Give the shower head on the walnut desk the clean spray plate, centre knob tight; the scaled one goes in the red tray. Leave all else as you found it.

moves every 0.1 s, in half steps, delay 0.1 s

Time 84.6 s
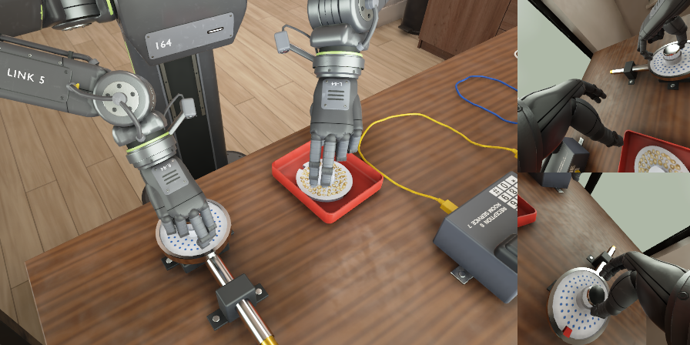C546 R475614337500600500560500420050t505504604i520566606m505567605r492534555l482533550e389548363 L521596351501600500514500599070t512503605i520420606m505420606r492466556l482467550e564545439

Rt512513500
Rt512516500
Rt510518500
Rt508520499
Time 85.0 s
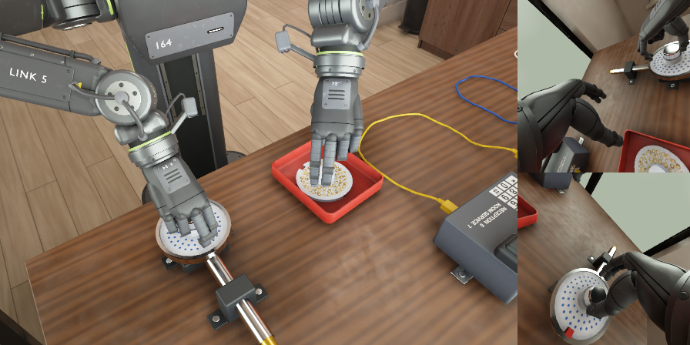C546 R475614337500600500560500420051t513502604i520566606m505567605r492534555l482533550e389548363 L521596352501600500514500599070t512503605i520420606m505420606r492466556l482467550e564545439

Rt505522499
Rt502523498
Rt498523498
Rt496523497
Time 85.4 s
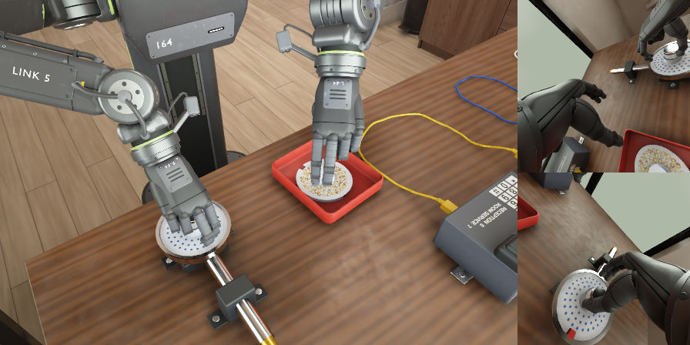C546 R476614337500600500560500420047t522507604i520566606m505567605r492534555l482533550e390548363 L522596352500600500514500599070t512503605i520420606m505420606r492466556l482467550e564545439

R507498504500500500500t495522497
R513498513t491521497
R512498531t489519497e517488500
R505498547t490512498
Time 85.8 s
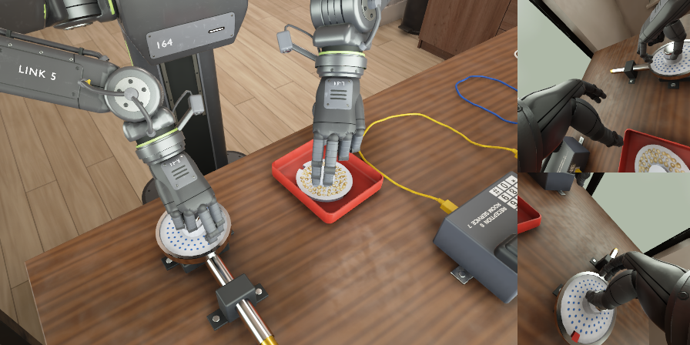C546 R478614339500600500560500420032t521521603i520566606m505567605r492534555l482533550e391548363 L522596352500600500514500599070t512503605i520420606m505420606r492466556l482467550e564545439

R482496550t490505499
R460496542t493498500
R442498514t499487502
R436500486t502484503
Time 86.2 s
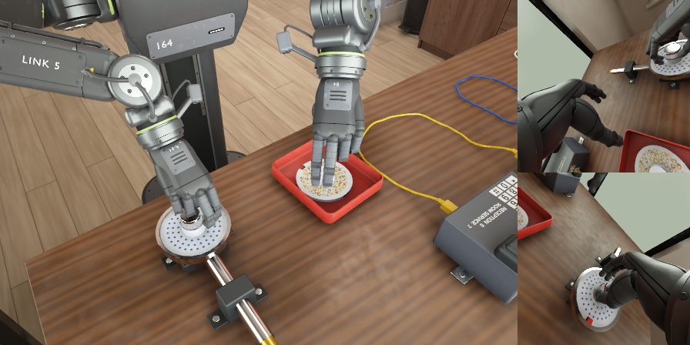C546 R475613345500600500560500420026t510528602i520566606m505567605r492534555l482533550e389546364 L522596351500600500514500599070t512503605i520420606m505420606r492466556l482467550e564545439

R451502458t503487502i500501500
R471500444m499492499
R501500448i499494500m499493499e513498496
R532500461m500498500
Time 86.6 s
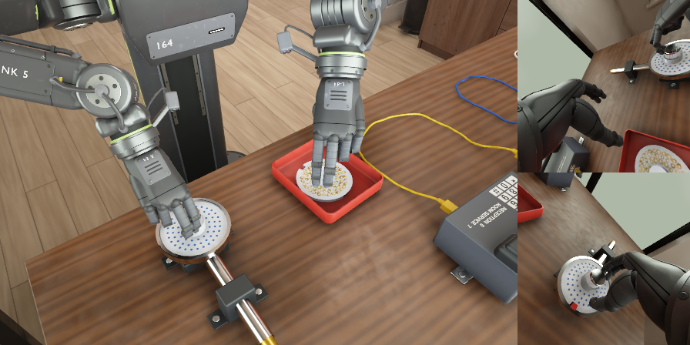C546 R468613339500600500560500420042t512513605i520569606m505567605r492534555l482533550e381549366 L522596351500600500514500599070t512503605i520420606m505420606r492466556l482467550e564545439

R555500492i500499500m500501500
R564498520
R547498546
R529496562t507505500
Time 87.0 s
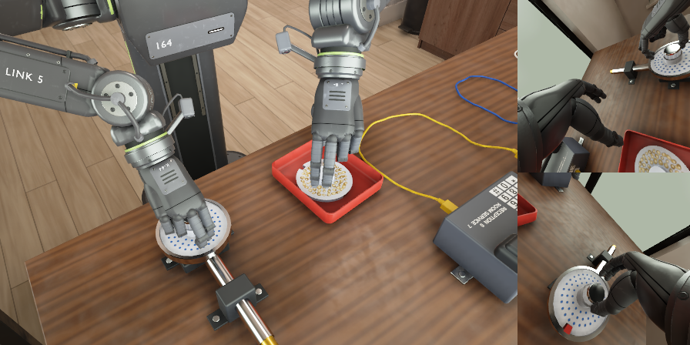C546 R475614338500600501560501420049t506505604i520566606m505567605r492534555l482533550e388547364 L521596351500600500514500599070t512503605i520420606m505420606r492466556l482467550e564545439

R498498557t507509500e500492503
R467498543t502504500
R444500512t500501500
R435498484t499499500
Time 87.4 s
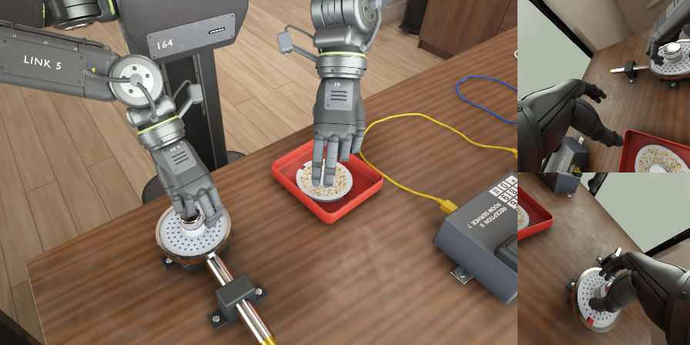C546 R475613346500600500560500420041t513513604i520567606m505567605r492534555l482533550e390546364 L522596351500600500514500599070t512503605i520420606m505420606r492466556l482467550e564545439

R448500458
R469500443m499492499
R501500448i498494499m499492499
R532500461i499495499m500498500
